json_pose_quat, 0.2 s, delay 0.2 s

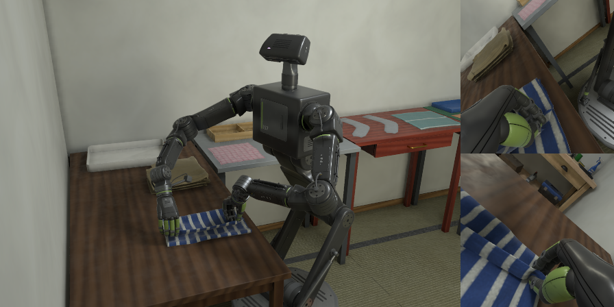R 551 -36 25, 1 1 -100, 28 96 1, 0, tips 17 44 122, 22 59 125, 4 56 124, -13 53 122, -28 55 109. L 300 33 24, -1 1 -100, 27 96 0, 0, tips 14 -52 119, 22 -54 124, 4 -55 124, -13 -51 122, -28 -53 109. Base. Camera 1174 1239 899, -53 -76 -37, -82 58 -1
{"right": {"position": [0.551, -0.036, 0.025], "rotation": [0.002, 0.139, 0.990, 0.006], "gripper": 0.000, "thumb": [0.017, 0.044, 0.122], "index": [0.022, 0.059, 0.125], "middle": [0.004, 0.056, 0.124], "ring": [-0.013, 0.053, 0.122], "little": [-0.028, 0.055, 0.109]}, "left": {"position": [0.300, 0.033, 0.024], "rotation": [0.005, -0.135, -0.991, -0.002], "gripper": 0.000, "thumb": [0.014, -0.052, 0.119], "index": [0.022, -0.054, 0.124], "middle": [0.004, -0.055, 0.124], "ring": [-0.013, -0.051, 0.122], "little": [-0.028, -0.053, 0.109]}, "base": [0.000, 0.000, 0.000]}

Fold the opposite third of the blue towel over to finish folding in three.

{"right": {"position": [0.553, -0.030, 0.026], "rotation": [0.009, 0.138, 0.989, 0.045], "gripper": 0.025, "thumb": [0.014, 0.024, 0.125], "index": [0.021, 0.068, 0.126], "middle": [0.004, 0.068, 0.126], "ring": [-0.013, 0.065, 0.122], "little": [-0.028, 0.069, 0.109]}, "left": {"position": [0.302, 0.039, 0.025], "rotation": [0.001, -0.135, -0.990, -0.031], "gripper": 0.021, "thumb": [0.015, -0.026, 0.125], "index": [0.022, -0.065, 0.125], "middle": [0.004, -0.065, 0.125], "ring": [-0.013, -0.065, 0.122], "little": [-0.028, -0.065, 0.109]}}
